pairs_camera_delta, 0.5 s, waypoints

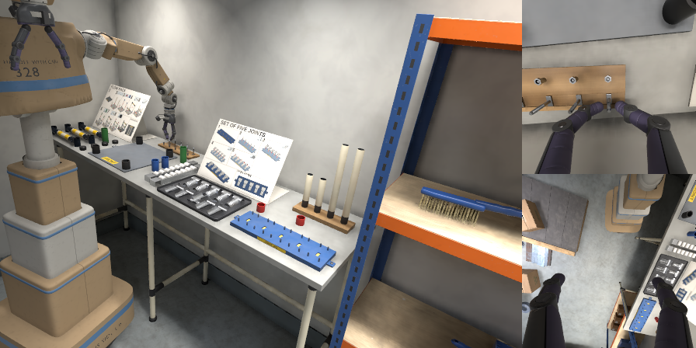R -597 -301 900, -11 92 39, 39 -32 86, 126, tips 0 -74 146, 0 74 147. L -546 -217 1958, -11 92 38, -77 -32 55, 16, tips 0 17 146, 0 -16 146. Base. Camera 670, 10 -92 -39

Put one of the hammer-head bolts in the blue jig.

R: position x=+0 y=+0 z=+0 rotation rx=+0.0 ry=+0.0 rz=-0.1 | L: position x=+0 y=+0 z=+2 grip=-13 thumb thumb_x=+0 thumb_y=-7 thumb_z=+0 index index_x=+0 index_y=+7 index_z=+0 | base forward=+0 left=+0 turn_left=+0.0
